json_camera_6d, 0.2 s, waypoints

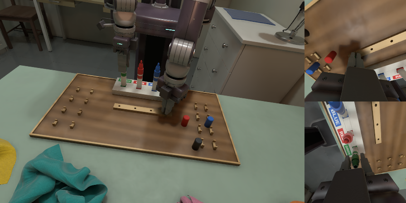R -108 -135 648, -12 74 66, -17 64 -75, 32. L 53 28 619, -13 74 66, -75 -51 43, 5. Base. Camera 465, 12 -74 -66
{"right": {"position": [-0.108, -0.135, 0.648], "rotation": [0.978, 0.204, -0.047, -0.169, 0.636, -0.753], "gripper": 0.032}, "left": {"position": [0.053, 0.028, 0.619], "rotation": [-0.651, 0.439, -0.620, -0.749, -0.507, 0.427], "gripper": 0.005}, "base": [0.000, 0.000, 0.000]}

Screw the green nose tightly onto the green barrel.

{"right": {"position": [-0.109, -0.135, 0.648], "rotation": [0.972, -0.044, 0.232, 0.201, 0.667, -0.717], "gripper": 0.032}, "left": {"position": [0.053, 0.028, 0.619], "rotation": [-0.651, 0.439, -0.620, -0.749, -0.507, 0.427], "gripper": 0.000}, "base": [0.000, 0.000, 0.000]}
